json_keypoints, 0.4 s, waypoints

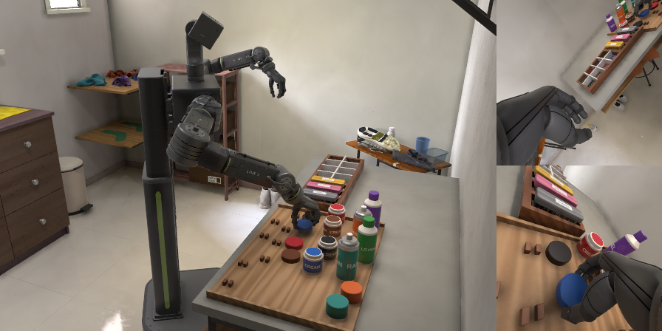R 354 -447 41, 0 0 -100, 97 26 0, 49, tips 12 7 105, 20 69 105, 5 69 105, -8 34 51, -17 33 46. L 429 331 273, 0 0 -100, -71 71 0, 15, tips 13 -25 105, 20 -53 105, 5 -54 105, -9 -34 55, -18 -33 50. Base. Camera -16 -1639 734, 15 92 -37, 99 -16 0
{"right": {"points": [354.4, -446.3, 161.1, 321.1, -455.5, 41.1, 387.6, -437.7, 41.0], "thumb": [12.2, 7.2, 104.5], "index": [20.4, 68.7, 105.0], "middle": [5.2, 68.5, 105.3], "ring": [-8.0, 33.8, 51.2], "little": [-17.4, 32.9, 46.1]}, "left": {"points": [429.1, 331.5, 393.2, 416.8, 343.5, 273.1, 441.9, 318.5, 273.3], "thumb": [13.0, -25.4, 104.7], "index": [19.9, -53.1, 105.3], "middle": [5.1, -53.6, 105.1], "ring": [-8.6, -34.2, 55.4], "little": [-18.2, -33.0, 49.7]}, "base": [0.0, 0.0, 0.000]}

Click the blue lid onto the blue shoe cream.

{"right": {"points": [342.3, -523.7, 214.9, 316.1, -530.9, 94.9, 368.3, -516.9, 94.9], "thumb": [13.4, 19.2, 103.6], "index": [19.8, 62.0, 104.4], "middle": [5.2, 61.8, 104.3], "ring": [-8.0, 33.8, 49.5], "little": [-17.4, 32.9, 43.8]}, "left": {"points": [429.0, 331.6, 393.3, 416.7, 343.5, 273.2, 441.8, 318.5, 273.3], "thumb": [12.4, -24.9, 104.0], "index": [20.1, -53.4, 105.3], "middle": [5.0, -53.6, 105.1], "ring": [-8.6, -34.3, 54.8], "little": [-18.0, -33.1, 49.8]}}
